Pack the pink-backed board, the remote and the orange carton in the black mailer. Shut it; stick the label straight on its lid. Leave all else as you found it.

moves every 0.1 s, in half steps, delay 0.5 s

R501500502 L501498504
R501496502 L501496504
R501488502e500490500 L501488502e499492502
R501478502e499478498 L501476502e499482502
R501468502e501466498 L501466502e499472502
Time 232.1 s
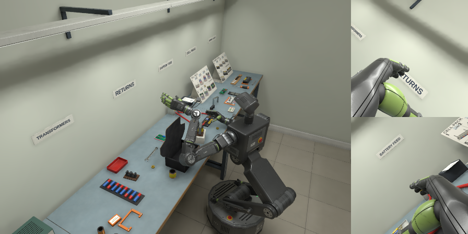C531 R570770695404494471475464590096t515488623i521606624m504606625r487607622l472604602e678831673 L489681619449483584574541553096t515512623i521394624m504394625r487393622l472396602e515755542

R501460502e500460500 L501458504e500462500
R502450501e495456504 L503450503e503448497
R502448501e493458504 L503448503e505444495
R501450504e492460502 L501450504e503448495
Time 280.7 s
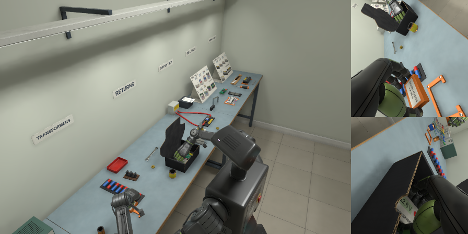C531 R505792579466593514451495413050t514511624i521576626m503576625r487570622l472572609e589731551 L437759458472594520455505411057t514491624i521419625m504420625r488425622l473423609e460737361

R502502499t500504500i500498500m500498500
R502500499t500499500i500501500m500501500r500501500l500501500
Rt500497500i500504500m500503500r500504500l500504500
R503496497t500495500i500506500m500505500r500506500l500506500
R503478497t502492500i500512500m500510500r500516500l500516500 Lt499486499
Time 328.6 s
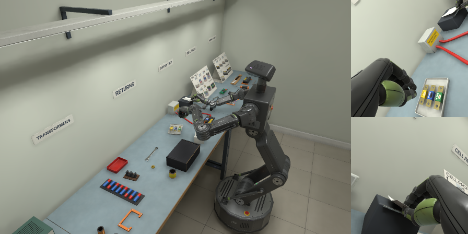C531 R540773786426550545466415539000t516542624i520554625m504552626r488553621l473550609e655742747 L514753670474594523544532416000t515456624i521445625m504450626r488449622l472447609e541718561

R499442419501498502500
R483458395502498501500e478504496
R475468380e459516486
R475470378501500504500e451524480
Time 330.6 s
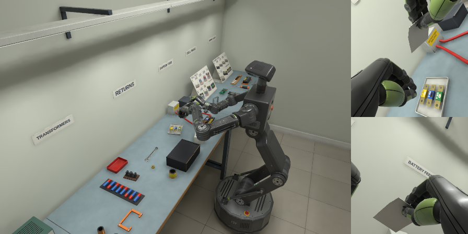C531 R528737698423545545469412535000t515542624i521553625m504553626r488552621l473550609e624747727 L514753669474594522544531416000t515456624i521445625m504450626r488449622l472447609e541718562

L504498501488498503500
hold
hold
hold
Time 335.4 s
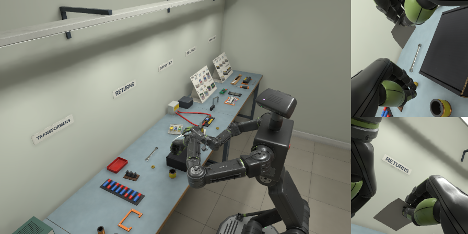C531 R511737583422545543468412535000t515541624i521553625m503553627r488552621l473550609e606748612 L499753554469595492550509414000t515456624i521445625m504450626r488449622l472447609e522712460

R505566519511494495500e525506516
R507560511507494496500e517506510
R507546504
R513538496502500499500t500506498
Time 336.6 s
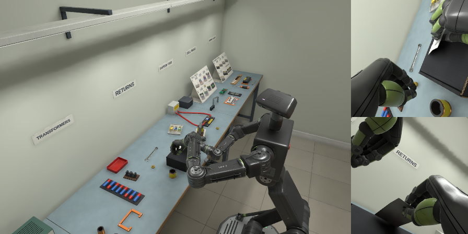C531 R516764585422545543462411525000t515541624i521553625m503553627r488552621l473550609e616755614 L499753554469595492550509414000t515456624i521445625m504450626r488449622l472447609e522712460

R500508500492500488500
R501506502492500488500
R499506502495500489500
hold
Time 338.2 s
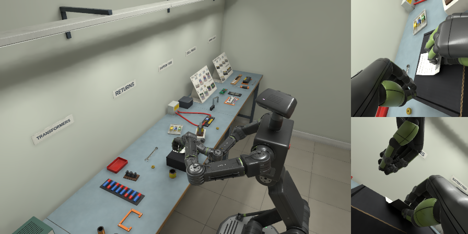C531 R516771585428557540452418530007t515536624i521558625m503559626r488558621l473557609e616756613 L503759573472596506513510401000t515456624i521445625m504450626r488449622l472447609e522715470

Rt500499501l500501500 L505528509e504512515
Rt500500501i500501500 L503532503500502500500
Rt500501501 L502530499
L504528499
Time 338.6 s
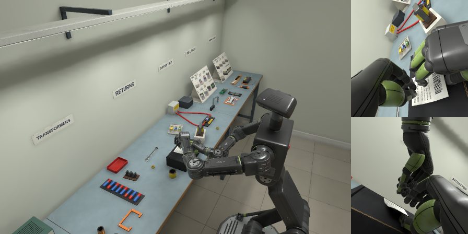C531 R517771585428557540452418530023t515526623i521564626m504564625r488564621l472566609e616756613 L506765586478596517484513402000t515456624i521445625m504450626r488449622l472447609e523719481

Rt500501501 L502516499
Rt499501500 L502514499t501492497i500504498m501502498
Rt499501500 L502512499t502489496i500506498m501503498
Rt499502500 Li500506498
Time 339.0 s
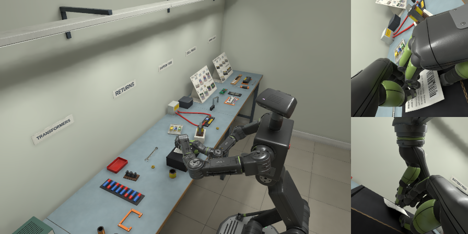C531 R517771585428557540452418530023t515526624i521564626m504564625r488564621l473567609e617756613 L506771588479596518481514403000t515456624i521445625m504450626r488449622l472447609e524721483

hold
R506496498
R511496495t500501499
R519494493
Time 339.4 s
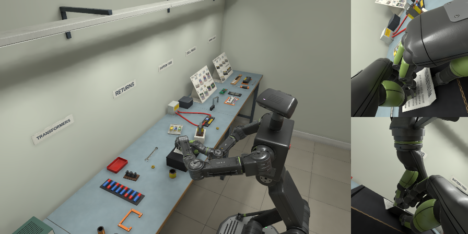C531 R517771584428557540452418530022t515528625i521565626m504564625r488564621l473567609e616756613 L506772588478596518481514403000t515455624i521446625m504449625r488449622l472447609e524722483

R524492489
R529492484t500502499e505502503
R529492484498500499500t500504499
R530490481t500504498
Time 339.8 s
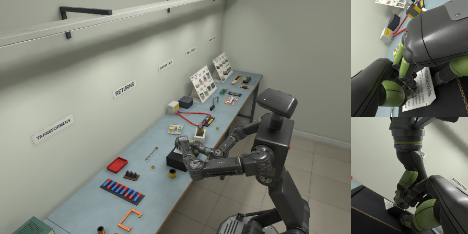C531 R517771584428557540452418530021t515528625i521565626m504564625r488564621l473567609e617756613 L506772588478596518481514403000t515455624i521446625m504449625r488449622l472447609e524722483

R530488481 Lt500494498i499504499r500504500l501504500
R517496493t501500500 Lt500495498m500502499
Rt500498501
Ll500501500
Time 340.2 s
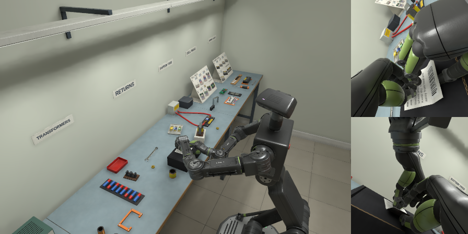C531 R520771583428557540452418530023t514527625i521565626m504564625r488564621l473567609e618756614 L507772588479596518481514403000t515454624i521446625m504450625r488449622l472447609e524722483

hold
hold
hold
R499498498
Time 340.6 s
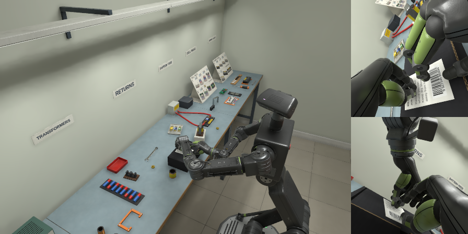C531 R525770580428558540452418531020t515530624i521565626m504564625r488564621l473567609e619757614 L507772588479596519481515403000t515455624i521446625m504450625r488452622l473451609e524722483

R497498497
hold
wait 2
R520482519 L485510504
R539464543501498498500e535476551 L472508512
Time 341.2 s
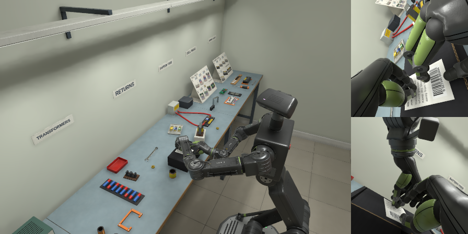C531 R524770580428558539451418531021t515529624i521565626m504564625r488564621l473567609e619757613 L507772588479596519481515403000t515455624i521446625m504450625r488453622l472451609e524722483

R551452571500490485500e554446585 L463508516r500496500l500498500
R553444587498482469500 L465508516t500493498i500505498l500496500
R548446591497476457500e587408596 L472508512t500492497
R540452584497470451500e587396582 L481508507t501490497i499506498m500503499
R534458580497468451500e577382568 L485510504t501490496
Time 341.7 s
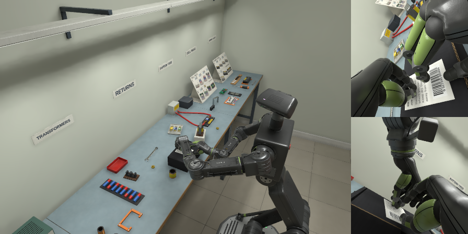C531 R525768581428558540451418531021t515529624i521565626m504564625r488564621l473567609e620757615 L506772589479596519481515403000t516455624i521445626m504450625r488453622l473451609e524722484

R531462574497472453500 L487510504
R529466569496474455500 L490508503t501491497
R524470556496478462500 L497508497
R517476541496484472500 L504508493
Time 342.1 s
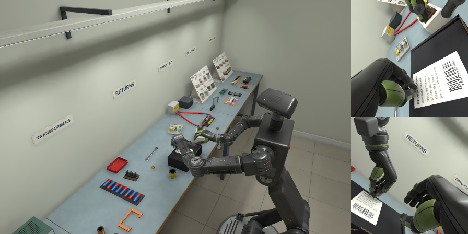C531 R537757600440574529429433523021t515529624i521565626m504565625r488564621l473567609e639736638 L499772592479596518481514403000t515455624i521446625m504450625r488449622l473448609e526722490

R510488520 L513508488t501492497i500505498
L522508483m500502499
R501500496499500498500 L535508478
R503498495 L548510472t501492497
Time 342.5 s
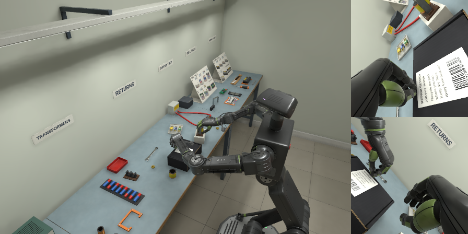C531 R545750616463591517408461508021t515529624i521565626m504565625r488564621l473567609e651715646 L497772594479596518481514403000t515455624i521446625m504450625r488449622l472447609e526723492

L554510469i500507498e492496465
L556510468
L554510469
L550512472t501493497
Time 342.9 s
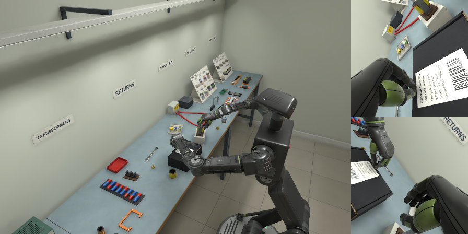C531 R546748620471595514405470503021t515529624i521565626m504565625r488564621l473567609e653712647 L500772592478596519481515403000t515454624i521445626m504450625r488449622l472447609e525723487

L541512474i500506497
L535512478
L528512482t501491496i500507497m500503498
L523512485
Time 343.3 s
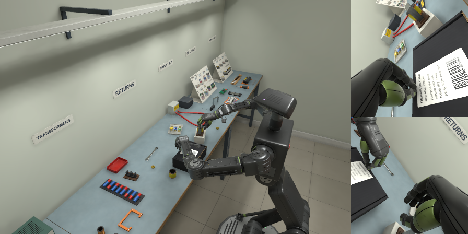C531 R547748620471595514405470503021t515529624i521565626m504565625r488564621l473567609e653712647 L509772587477596519481515403000t515454624i521445626m504450625r488449622l472447609e523722479

L515512488t501491497
L514512490m501502499
hold
hold
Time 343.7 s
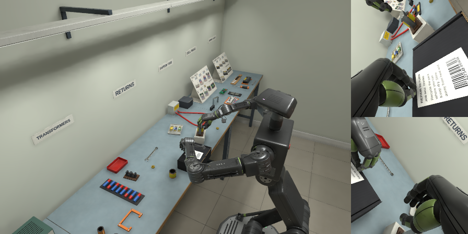C531 R547748620471595514405470503021t515529624i521565626m504565625r488564621l473567609e653712647 L515772584477596519482515403000t515454623i521445625m504450625r488449622l472447609e523722476

hold
hold
hold
R503496497
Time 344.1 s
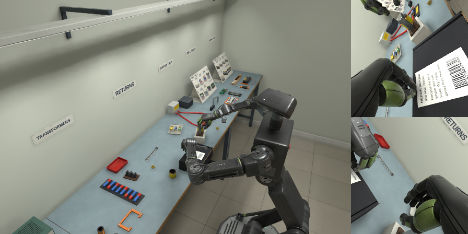C531 R547748620471595514405470503021t515529624i521565626m504565625r488564621l473567609e653712647 L517772582477595519482515403000t515453623i521445625m504450625r488449622l472447609e523723475

hold
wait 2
L507486488t501494497i500506498m500501499r500499500l500498501
R501498496 L505462480497498497500t500505500i500498500m500493500r500492500l499492501
L491442459503482497500t500518501i500489500m500482502r500486500l499485500
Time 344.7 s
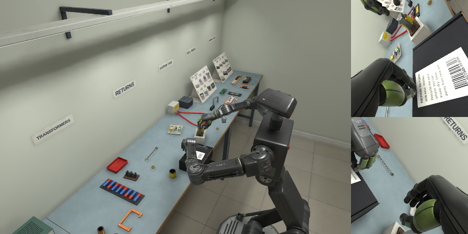C531 R547748620471595514405470503021t515529624i521565626m504565625r488564621l473567609e653712647 L517772582477596519482515403000t515453623i521444625m504450625r488449622l472447609e523723475

L478446434509464495500t500521501i500487500m500486500r500483500l499486500
L470452413513454494500m500489500r500491500l501490499e507490411
L467456403512450492500m500495499r500495500l501495500
L467456403512450492500
L468458407512452492500
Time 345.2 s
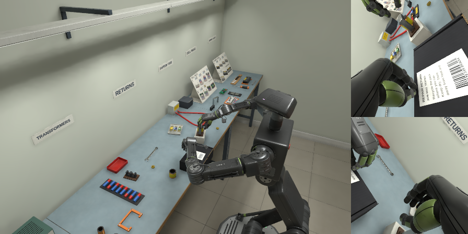C531 R547748620471595514405470503021t515529624i521565626m504565625r488564621l473567609e653712647 L518767580478596518484514402000t515456623i521443625m504446625r488444622l472442610e523720470

L473460416511456495500
R502498499 L476466428509462495500
L483476445507470496500
L487482462505480496500
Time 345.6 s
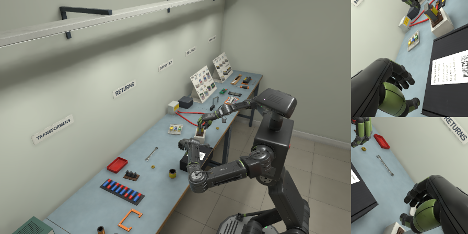C531 R547748619471595514405470503021t515529624i521565626m504565625r488564621l473567609e653712647 L511757561476595519518523405028t515475624i522431625m504431625r488431622l472429609e525719450

L495490481502490499500
hold
hold
hold
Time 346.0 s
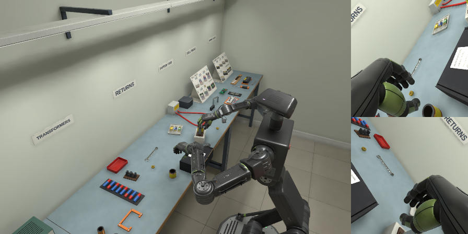C531 R547748619471595514405470503021t515529624i521565626m504565625r488564621l473567609e653712647 L505749544474595519547530417029t515475624i522431625m504431625r487430622l472429610e530717437

R507508471500502506500t500488500i500511500m500512500r500512500l500512500
R510520439499506511500t500484500i500516500m500515500r500515500l500513500
R514530409498510517500m500513500l500512500
R516534392498514521500r500506500l500506500
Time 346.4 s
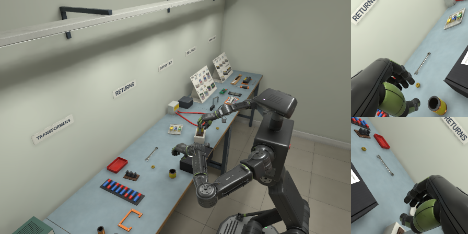C531 R547748619471595514405470503021t515529624i521565626m504565625r488564621l473567609e653712647 L503748541473594519553531421029t515475624i522431625m504431625r487430622l472429610e531717436

R518536383496514524500e440582471
R518536383496514524500e428590456
R518536385498514521500
R516536392498514521500
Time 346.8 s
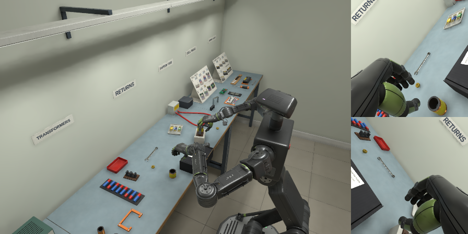C531 R548750614468594514406467505040t515519625i521574626m504574626r488574621l472577609e652715646 L503748541473594519553531421029t515475624i522431625m504431625r487430622l472429610e531717436

R511540412497512519500
R507544434498510515500
R501550458499506511500e488544458
R495554474500504506500e497528474
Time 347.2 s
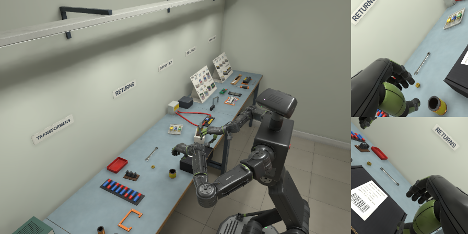C531 R551759587453587516415450517052t515513624i521581626m504580626r488580621l472582610e636738637 L503748541473594519553531421029t515475624i522431625m504431625r487430622l472429610e531717436

R487546491501502504500e500516485
R480532501
R476516511499500502500
R471506516
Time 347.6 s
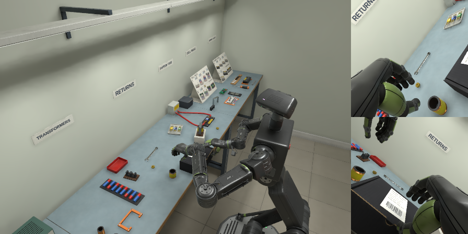C531 R552768569444581519423441525053t515513624i521581626m504580626r488580621l472582610e629754623 L503748541473594519553531421029t515475624i522431625m504431625r487430622l472429610e531717436

R465500522500500500500
R459496526t500501500
R454498529e482480511
R454498529t500504500e480480510
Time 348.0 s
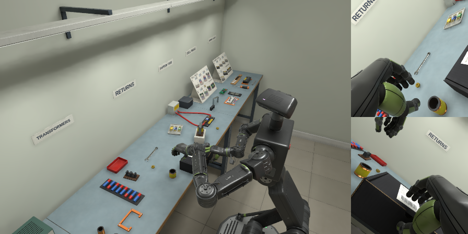C531 R548777567442579520425439525053t515513624i521581626m504580626r488580621l472582610e629756621 L503748541473594519553531421029t515475624i522431625m504431625r487430622l472429610e531717436

R456498527e483484507
R456498527t499504500e485486504
R456496527e484486502
R459498524e484488502
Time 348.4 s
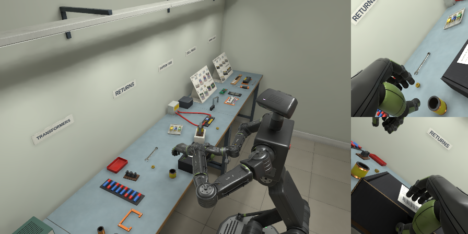C531 R540778572442579520425439526055t515511624i521581626m504580626r488580621l472582610e626753622 L503748541473594519553531421029t515475624i522431625m504431625r487430622l472429610e531717436

R470502519
R481508514t499503500
R489514507
R497520505t499503500
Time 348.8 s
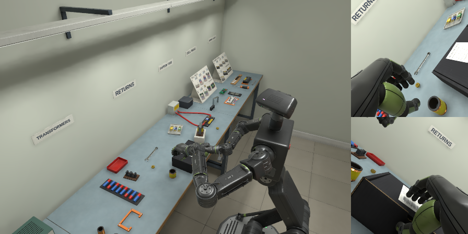C531 R530778578442579520425439526053t515512624i521581626m504580626r488580621l472582610e623750623 L503748541473594519553531421029t515475624i522431625m504431625r487430622l472429610e531717436

hold
R501508502
hold
Rm500498500
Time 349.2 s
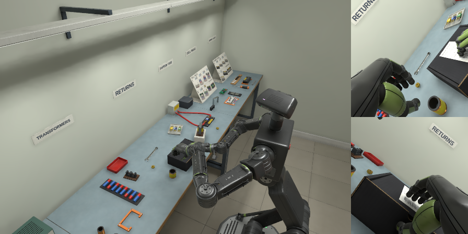C531 R524778580442579520425439526053t515513624i521581626m504580626r488580621l472582610e621749623 L503748541473594519553531421029t515475624i522431625m504431625r487430622l472429610e531717436

R501504504
R505488503t500502500i500499500
R510466506
R521436515e507472527
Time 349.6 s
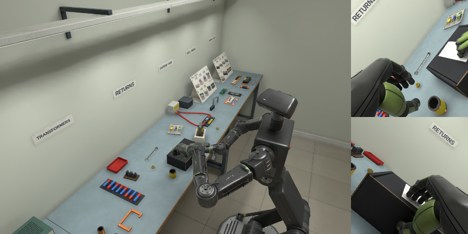C531 R524780581442579520426438526053t515514624i521581626m504582625r488580621l472582610e621750623 L503748541473594519553531421029t515475624i522431625m504431625r487430622l472429610e531717436

R537418527501498498500e518454543 L504496501500500500500
R545420558503492487500t500501500m500501500e540430564
R549430588501488475500t500499500e563406578
R551440604502486470500t500498500e579394576
R551444604502484470500
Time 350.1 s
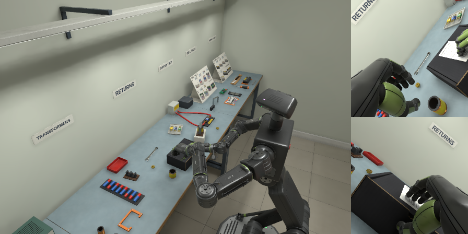C531 R525776582442579520425439526051t515514624i521580626m504580625r488580621l472582610e622747625 L503748541473595519553531421029t515475624i522431625m504431625r487430622l472429610e531717436

R547448597502486470500
R540452584501488475500
R530464564501490481500
R522476544500494485500 L501498498
